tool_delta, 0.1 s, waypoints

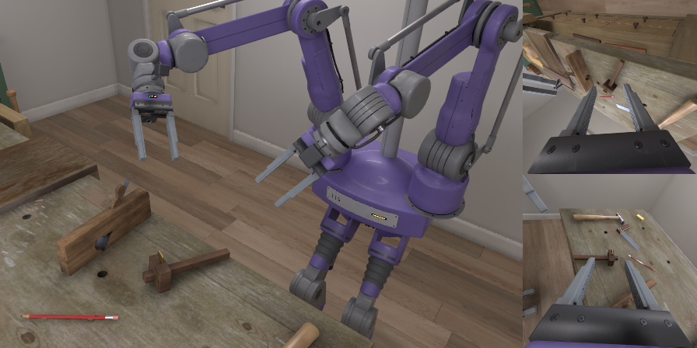R -185 447 762, 25 56 -79, -88 -19 -43, 56. L 46 480 702, -67 74 -1, 66 59 -46, 50. Camera 661, 3 53 84, 100 -5 0

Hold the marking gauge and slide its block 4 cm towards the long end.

R473517560507489498500 L508501561483488534500
